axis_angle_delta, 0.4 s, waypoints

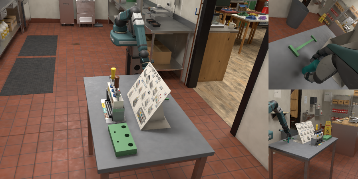R -44 649 891, 0 0 -100, -14 99 0, 35, tips 15 21 124, 21 72 126, 4 72 125. Base. Camera 544 2132 1714, -26 -83 -49, -96 26 7

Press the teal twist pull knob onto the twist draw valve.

position: 0.0 0.0 0.0; rotation: 0.20 0.80 0.57 0.1; gripper: 2.0; thumb: 0.0 0.7 0.0; index: 0.0 -1.0 0.0; middle: 0.0 -0.9 0.0
base: 0.0 0.0 0.0
